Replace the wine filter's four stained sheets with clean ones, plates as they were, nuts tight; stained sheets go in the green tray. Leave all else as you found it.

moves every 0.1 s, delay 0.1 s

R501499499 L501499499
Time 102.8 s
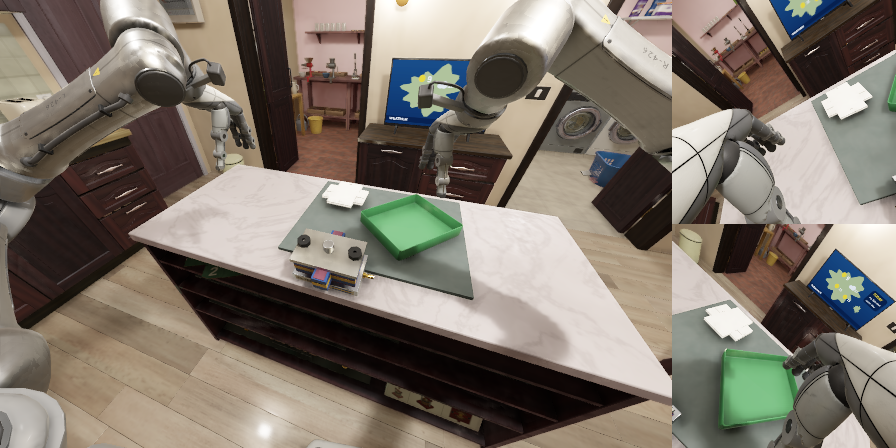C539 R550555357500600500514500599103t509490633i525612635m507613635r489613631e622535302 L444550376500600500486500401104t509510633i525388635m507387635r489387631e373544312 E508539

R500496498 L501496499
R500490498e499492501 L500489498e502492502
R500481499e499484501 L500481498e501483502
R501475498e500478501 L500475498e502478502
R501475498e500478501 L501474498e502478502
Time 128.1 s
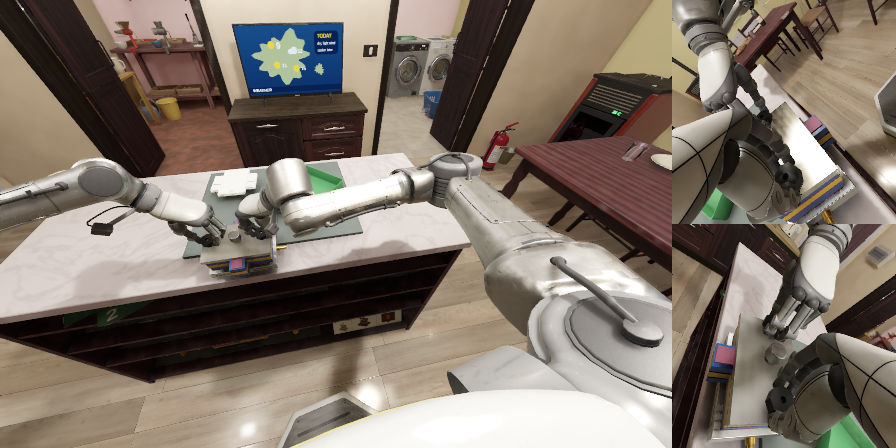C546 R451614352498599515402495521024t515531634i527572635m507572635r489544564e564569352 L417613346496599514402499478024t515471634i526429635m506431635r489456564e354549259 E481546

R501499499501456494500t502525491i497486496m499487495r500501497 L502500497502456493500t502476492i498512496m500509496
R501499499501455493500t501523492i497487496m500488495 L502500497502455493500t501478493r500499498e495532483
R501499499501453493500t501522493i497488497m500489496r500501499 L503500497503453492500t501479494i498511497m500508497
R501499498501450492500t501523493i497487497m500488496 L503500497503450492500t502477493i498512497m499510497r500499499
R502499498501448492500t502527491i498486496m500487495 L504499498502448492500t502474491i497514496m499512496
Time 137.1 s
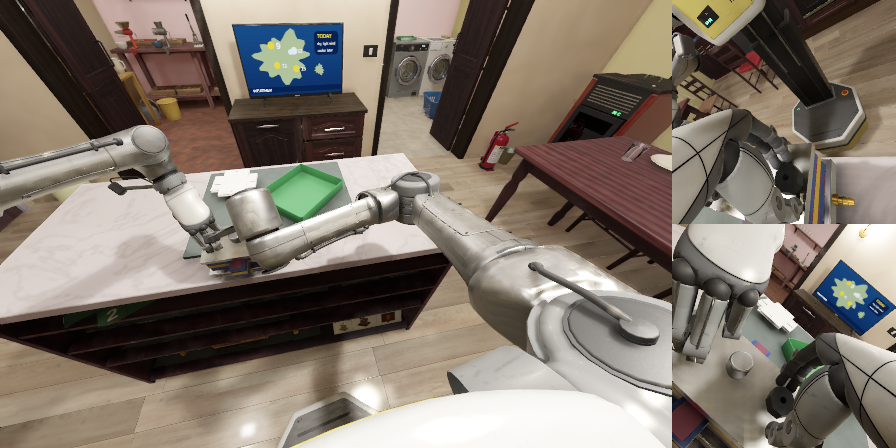C546 R451614352496599514471486595042t514521634i525580635m507580635r489543571e543581348 L417613346498599516434487574043t514479634i525420635m507420636r489457571e368546282 E481546

R501498499500502500500 L501499499499501501500t501495500i500505500m500506500
R501499499500497499500t500508498i500496499m500497499r500500499 L501498499500497500500t500500499i500505500m500505500
R501499499501495499500t502523493i499489497m499491496r500500497 L501499498500496500500t501493498i500503499m500502499
R501499499501486498500t504538484i498481493m499483492 L501499498500486499500t502475493i499511497m500510496r500500498
R501499499501468496500t504540482i497479493m499482492r500500497 L501499499501468496500t505459484i498517494m499517492r500500497
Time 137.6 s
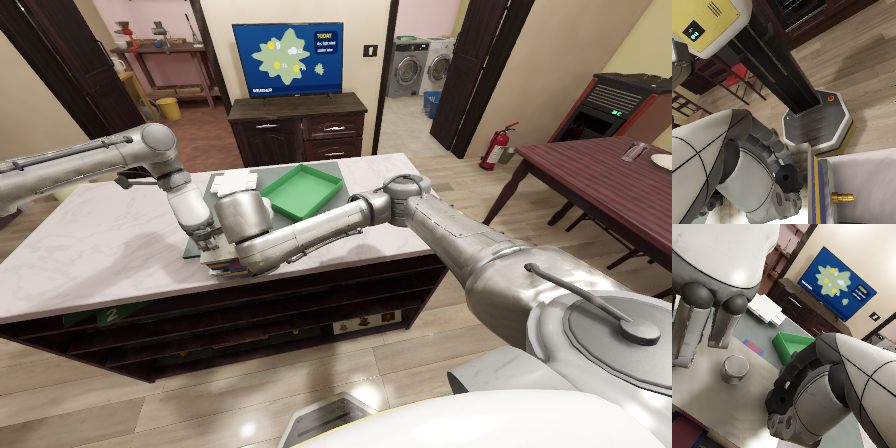C546 R451613352497599514478485596026t515530633i526573635m507572634r489544570e541582348 L417613346498599515438487578029t515474634i526429635m507429636r489457571e369546283 E481546

R501498499501454494500t505541481i497477492m500481492r500500497e545474510 L501499499502454493500t506455480i497520493m499519491r500500497e477500469
R501498499501448493500t505541481r500500497 L501499498502448492500t505456480i496521492m499520490r500500497
R501498499501447493500t504540481r500500497 L501499497502447491500t505459482i497520493m499519492r500500497
R500499498501447493500t504539483i496478493m499482493r500501497e531464505 L501499498502447491500t504462485i498518494m499517493r500500497e478492459
R500499498501450494500t504537484i496479493m499483493r500501497 L501499498502450492500t503466487i498516495m500514494r500500497
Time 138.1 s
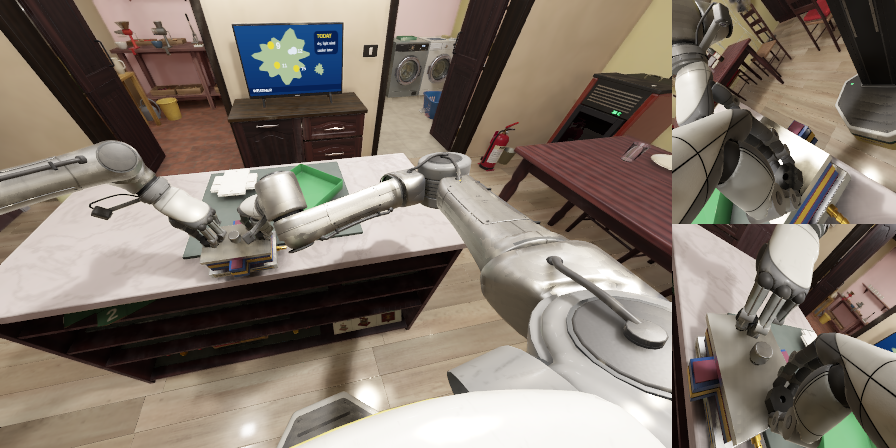C546 R451614352498599515416491553024t515531633i527572635m507571634r489544565e560570352 L417613346496599515401494512025t515471634i525430635m506431634r489456566e358545267 E481546

R501499498501455495500t503535486i497480494m499484494r500501497 L501499498502455493500t503470490i497514496m500512495r500499497
R501499498500459495500t503532487i497482494m499485494r500501498 L501500498502459493500t502475492i498512497m500510496r500499497
R501499498500461494500t503530489i497483495m499486495 L502500497502460493500t502478493i498511497m500509496e491518479
R501500498501461494500t502528490m499487495r500502499e489477501 L503500497502461493500t501479494i498510497m500509497r500499498e491544480
R501500498501459493500t502528490 L503500497502459493500t501480494
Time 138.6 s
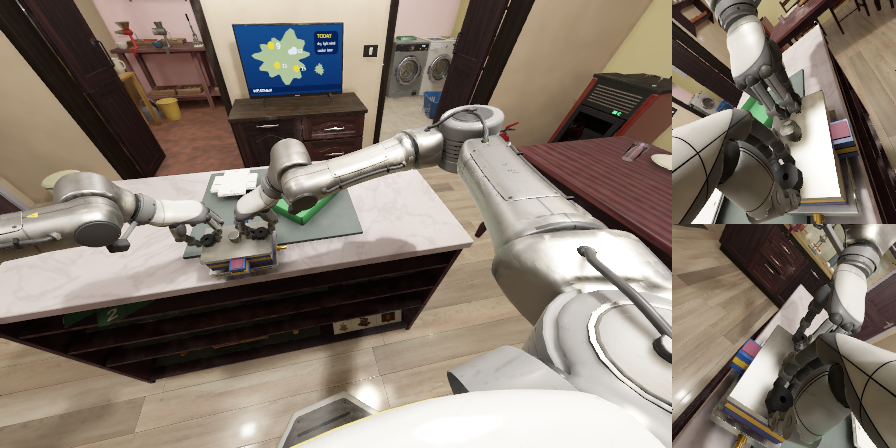C546 R451613352497599515403501475025t515531633i526573635m506571635r489545561e562548354 L416613346496599514423506436026t515471634i526429635m507430635r489455562e352543252 E481546

R501499498501454492500t502528490i498483495 L503500497502454493500t502477493i498511497m499510496r500498499
R502499498501449492500t502530489e457507500 L503500498502449493500t502476493i498512496m499512495
R502499498501447492500t503531488 L503500498502447492500t502474492i498514496m500513495e513548518
R502499498501447492500t502531488i497483494 L503499499502447492500t502472490i498515495m500514494
R502499497502448492500t502530489m500487495 L503499499502447493500t502471490e525537540
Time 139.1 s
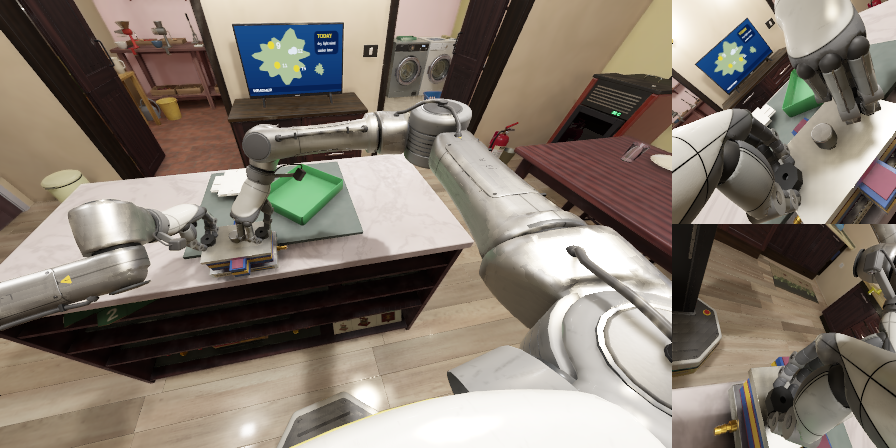C546 R451614352497599515456512411024t515531633i526573635m506571635r489547560e545548354 L417613346498599514498514401026t515471634i525429635m506430635r489453560e353567251 E481546

R502499498502453492500t502531489 L503499499502451494500t502471490e526522543
R502499498501470494500t502531488i498483495 L504499499501470497500t502471490
Rt502532488 L503499499500489500500t502471490
Rt502532488 Lt502472490m500513495
Rt502531488 L503499499t502472491
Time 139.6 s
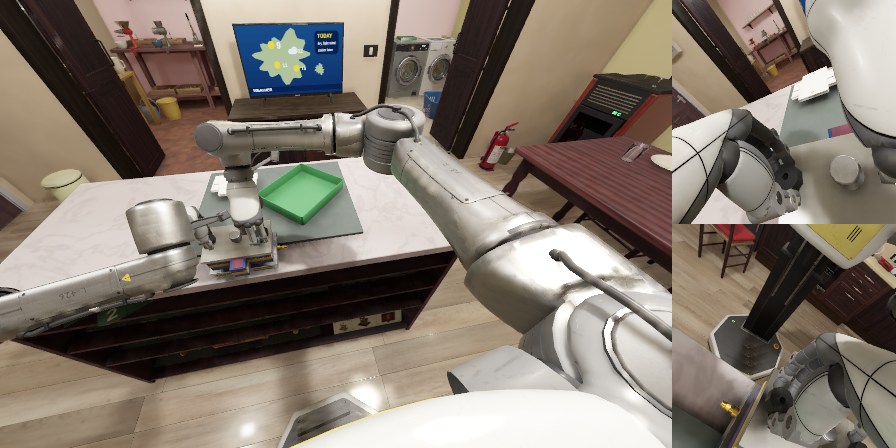C546 R451613352497599514519514403024t515530634i526572635m506570634r489547560e527548351 L417613345498599515559514420025t515471634i525429635m507430635r489453560e362577265 E481546

Rt501522493i498488497m500492497 Lt501482495i499509498m500508497
R503499498501499500500t500507498i499497499m500498499 L503499499500499500500t500495499i500503499m499503499
Rt500499500i500501500m500501500 Lt500501500i499500500m499500500
R503499499500501500500 L503499499500501500500i499500500
R502499499500504500500t500501500i500501500m500501500 L502499499500503500500i500499500m500500499
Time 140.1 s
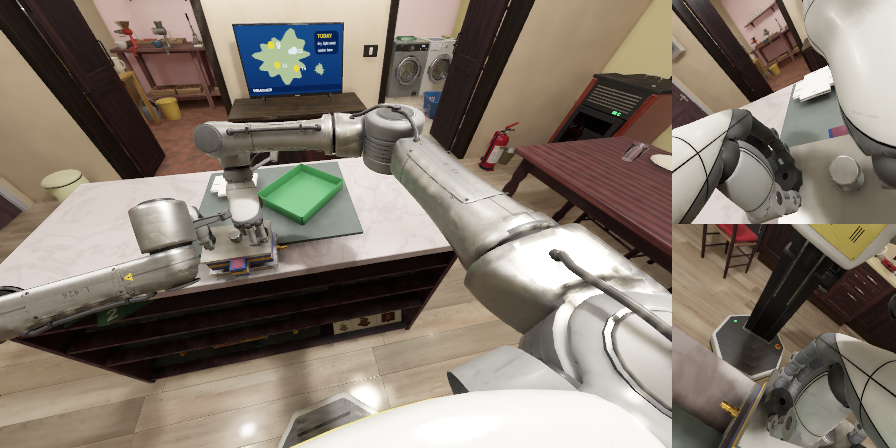C546 R451613352497599514520515403028t515527634i526573635m506571635r489547560e527548351 L417613346497599515560514421029t515473634i525428635m506429635r489453560e362578266 E481546

R502499500500506500500t500501500i500501500m500501500 L502499499500505501500t500501500m501499500
R502499500500511501500t500499500i500504500m500504500 L502499499500511502500t500503500i500497500m501497500
R502499500500527504500t499494499i500507500m500507500r500498503e523501506 L502499500499527504500t499506500i500493500m501492500r500502503
R502499499499543507500t499493499m501507500r500499505e540499509 L502499500498543506500i500493500m500490500r500503507
R503499499499550508500t499496500r500499506 L501498499499550507500i500496500m500493500r500503507
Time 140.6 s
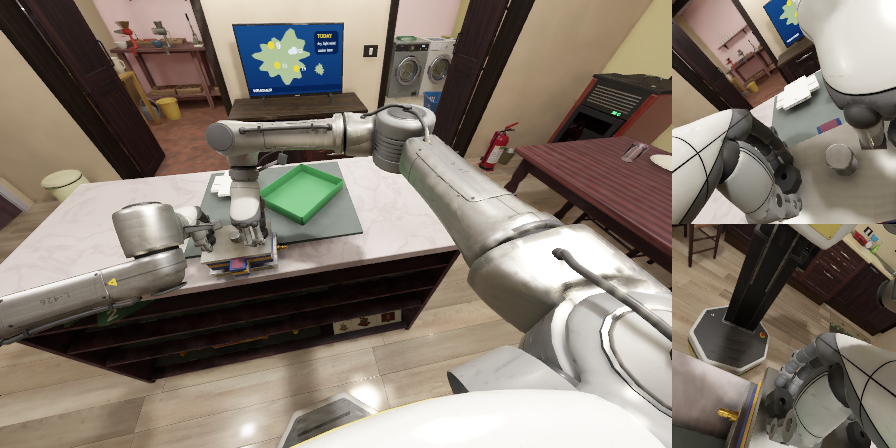C546 R451613352498599515490515402038t514523634i526579635m506577635r489546562e532549352 L417613346497599514534514407039t514477634i526422636m507422635r489455562e359575261 E481546

R503499500499551509500r500499506e549496505 L501498498499552507500m500499500r500501506e481464468
R502499500499552509500t500501501r500499505 L500498498499552507500r500500504
R501499500499552509500r500498504 L500498499499551506500
R502499499498546508500r500499502 L500498500499546505500
R502499498498541508500e527508499 L499498501499542505500r500500501e506451516
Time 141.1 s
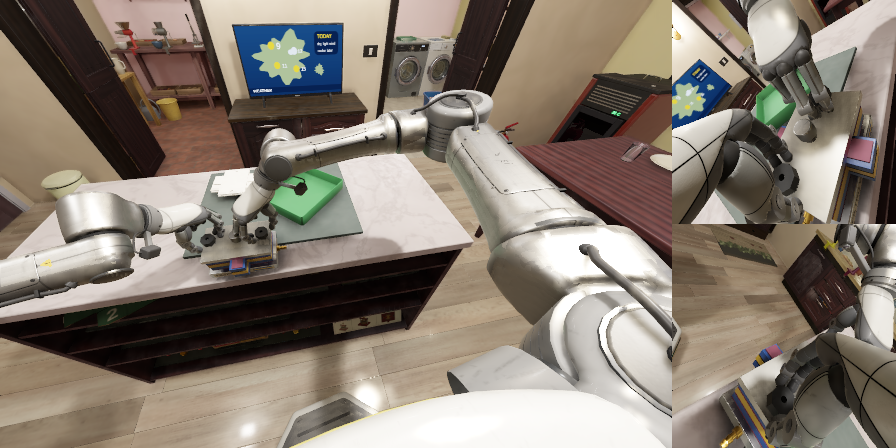C546 R451613353499599515414507449042t514521634i526580635m507580635r489544571e555544354 L417613345496599514444510417044t514479634i525419636m507419635r489456570e350555249 E481546

R501499498499540508500 L499498501499540505500
R501499498500539508500 L500497501499539506500e510485524
R501499498500540507500 L502498499498540506500
R500499498499544508500 L503498498498544506500
R499499498499549508500 L503497498498549506500
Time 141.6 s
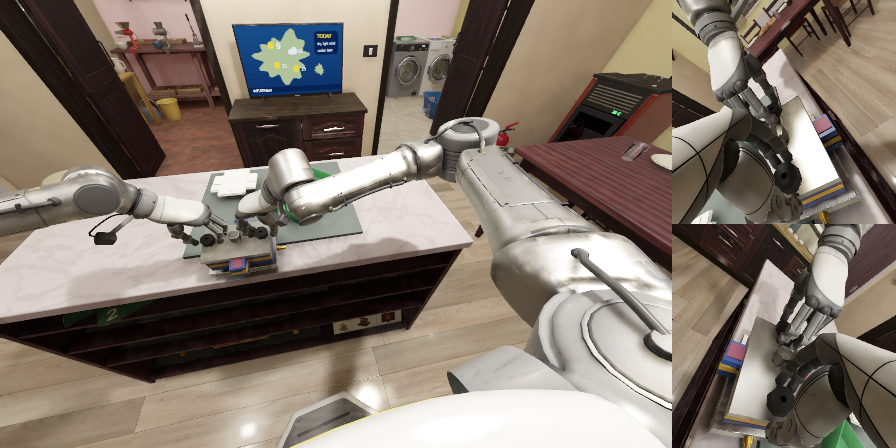C546 R451613352498599514402496519042t514521634i526580635m507580635r489543571e564555354 L416613346496599515403500476044t514479634i525420636m507419635r489456571e354542258 E481546

R500499499500552508500 L502498499497552507500
R500499499500552508500 L502499499497552508500e527505545
R500499499500552508500 L502499499497552509500
R501498498500550507500t500502500i500499500e451524491 L502498499498550509500t500498500i500502500m500501500
R501498498500536505500t501505500i500495500m500496501e464511494 L502498499498536506500t501495500i500505500m500505500
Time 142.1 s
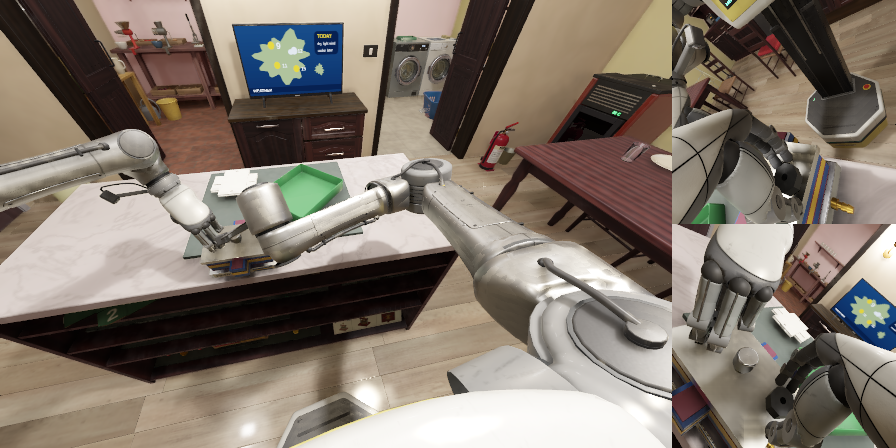C546 R451614352497599513458487590042t514521634i526580635m507580635r489543571e550574351 L417613346498599516423488563044t514479634i525420636m507420635r489456571e364546277 E481546

R500498498501518502500t501508500i500492500m500493500 L501498499498518504500t501492500i500508500m500508500
Rt501505500i500490500m500490500e492493501 L501498499499505502500t502490500i500505500m500510500
R501498499501499499500t501504500i500495500m500495500e500487504 L502498499500499500500t500501500i500506500m500505500
R501498499501496499500t500501500i499499500m500499500e504488504 L502499498500496500500t500499500i500501500m499500500
R501499498500493499500t501517496i498493498m500494497r500500499 L502499498500493499500t501483496i499507498m499506497r500500499
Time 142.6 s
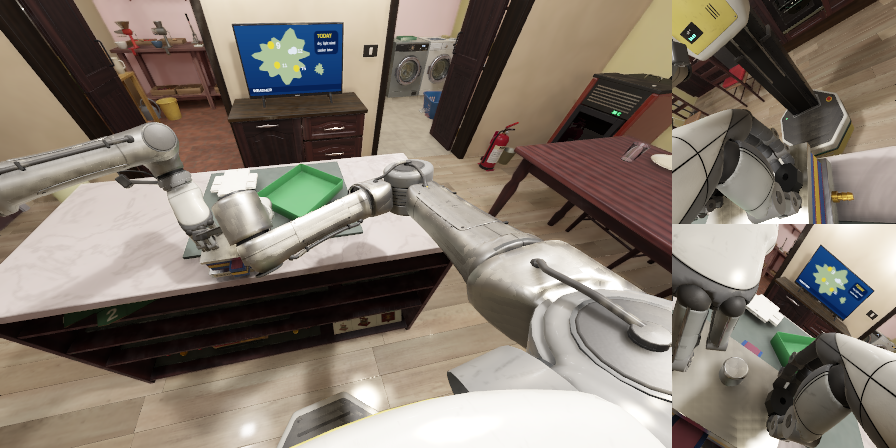C546 R451613352497599515480485597029t515527635i526573636m507573636r489543571e541575350 L417613346498599515440487579030t514474635i526428636m507428636r489456571e370546284 E481546

R502499499500478497500t503532488i498484495m499486494r500500497 L501499499501478497500t504466488i498515495m499514494r500500497
R502499499501460494500t505541482i497478492m499480491r500500497 L501499499501460494500t504465487i498516495m500515494e481500476
R502498499502449493500t504539483i497479493m499482492r500500497e547483505 L501499498501449493500t504464486i498517494m500515494r500500497
R501498499502446493500t504538483i497478493m500481492r500500497 L501499497502447492500t504462484i497519493m500516493r500500497
R501498499501447493500t504536485i498479493m500482493r500500497 L501499497502447491500t504463484i497518493m499515493r500500497
